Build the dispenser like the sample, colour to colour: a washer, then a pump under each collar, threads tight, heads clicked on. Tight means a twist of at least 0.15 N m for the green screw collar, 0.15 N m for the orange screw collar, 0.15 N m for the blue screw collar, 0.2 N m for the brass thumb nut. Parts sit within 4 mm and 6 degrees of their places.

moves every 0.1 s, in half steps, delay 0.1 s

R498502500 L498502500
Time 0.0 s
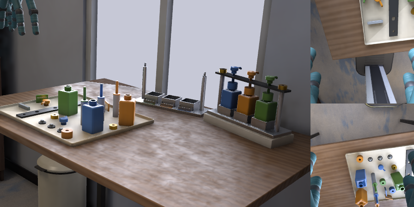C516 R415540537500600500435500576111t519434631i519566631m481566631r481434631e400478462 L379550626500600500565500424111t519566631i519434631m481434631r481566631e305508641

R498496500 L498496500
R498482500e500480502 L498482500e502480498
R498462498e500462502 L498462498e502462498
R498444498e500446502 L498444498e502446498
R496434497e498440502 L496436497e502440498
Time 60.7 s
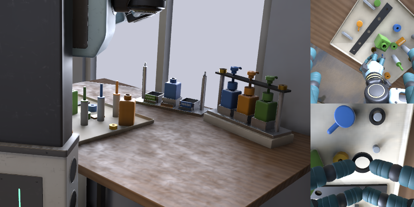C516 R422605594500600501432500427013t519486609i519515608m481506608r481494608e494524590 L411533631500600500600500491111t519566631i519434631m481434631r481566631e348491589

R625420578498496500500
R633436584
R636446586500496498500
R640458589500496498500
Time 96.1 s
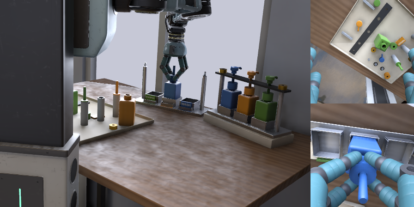C516 R524593656500600500579500439001t519492630i519510630m481512630r481489630e532521581 L412533631500600500600500491111t519566631i519434631m481434631r481566631e348491589

R498500498500652500500
R499500496500652500500
R498500498500654500500
R498502498500654500500
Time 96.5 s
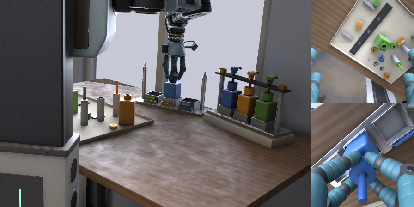C516 R524593656500600500518500402001t519492630i519510630m481512630r481489630e532520582 L412533631500600500600500491111t519566631i519434631m481434631r481566631e348491589

R498502498500652500500
R499502496500652500500i501474484m501472483r501527484
R499502496500652500500
R500502498500652500500
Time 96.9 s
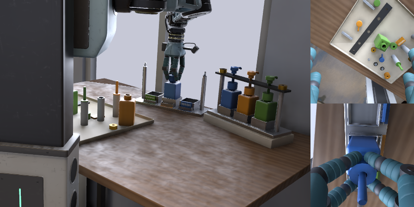C516 R524594656500600500432500427001t519492630i519510629m481511630r481489630e532520582 L412533631500600500600500491111t519566631i519434631m481434631r481566631e348491589

R500502498500652500500
R498500498500652500500
R498502498500652500500
R498502498500652500500
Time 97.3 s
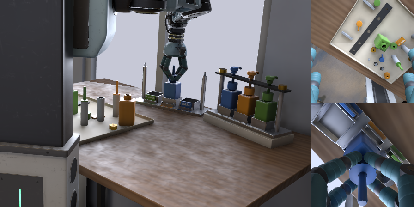C516 R524594656500600500400500491001t519492630i519510629m481511630r481489630e531519582 L412533631500600500600500491111t519566631i519434631m481434631r481566631e348491589

R500502498500628500500e491494505
R500502498500584500500i501474485m501472483r501527484
Ri501474485m501472483r501527484
R498500498t498516491i501474484m501472483r501527483
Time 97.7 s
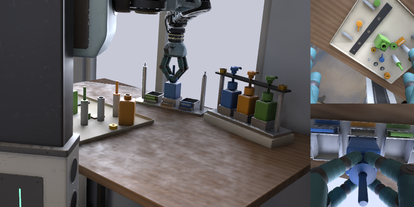C516 R524594656500600500411500545001t519492630i519510629m481511630r481489630e531519582 L412533630500600500600500491111t519566631i519434631m481434631r481566631e348491589

Rt498515493i501477487m501474486r501525486
Rt498513494i501478489m501476487r501523488
Rt498511495i502482491m502480489r502519490
Rt499508496i501486493m501484492r501515493
Rt500503499i500495498m500494498r500505498
Rt500499500i500501500m500501500r500499500
Rt500497500i500503500m500503500r500498500
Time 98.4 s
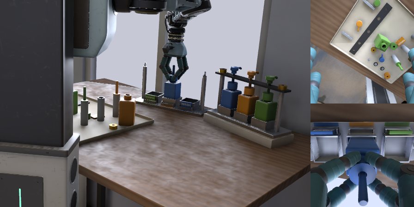C516 R524593656500600500411500546006t520490630i519512630m481514630r481487631e531518582 L412533631500600500600500491111t519566631i519434631m481434631r481566631e348491589

Rt500496500i500504500m500504500r500496500
Rt499488500i500510500m500510500r500491500
Rt499487500i500513501m500512500r500489500
Rt499488500i500509501m500507500r500489500
R501500496500494500500t499496501i500502501m500501501r500497501
